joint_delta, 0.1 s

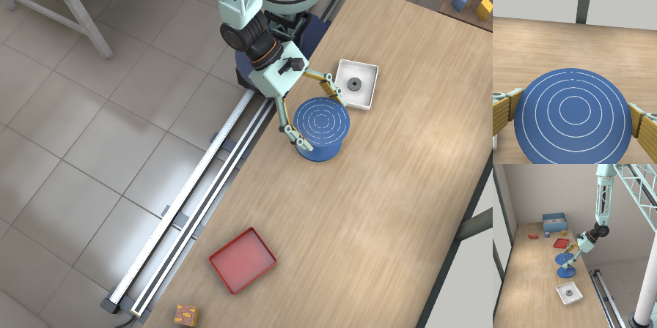R joints -19 46 133 115 47 1, 585 427 113, 9 73 -67, 99 -12 0, 147. Torso joints 165. Camera 1079 569 1139, -27 -24 -93, -51 86 -8

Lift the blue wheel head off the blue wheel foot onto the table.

R501474502478490530491
